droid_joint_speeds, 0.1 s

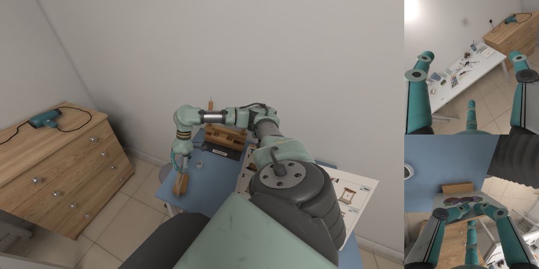R joints 53 61 -63 105 125 -100 -25, 403 -286 143, -16 35 -92, -5 93 36, 10, tips 0 -13 147, 11 6 147, -11 6 147. L joints 157 25 67 117 -35 -145 7, 215 593 579, 95 9 -30, 8 -100 -4, 142, tips 0 82 147, 71 -41 147, -71 -41 147. Torso joints 402. Base. Head -48 43. Camera 79 -62 703, 49 -55 -68, -74 -67 0

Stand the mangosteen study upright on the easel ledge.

[0.00, 0.00, 0.00, 0.00, 0.00, 0.00, 0.00, 1.00, 0.000, -0.029, 0.001, -0.011, -0.007, 0.001, -0.032, 0.015, 0.002, 0.00, 0.00, 0.00, 0.00, 0.00, 0.00, 0.00, 0.00, 0.000, 0.000, 0.000, 0.000, 0.000, 0.000, 0.000, 0.000, 0.000, 0.000, 0.000, 0.000, 0.00, 0.00, 0.00]
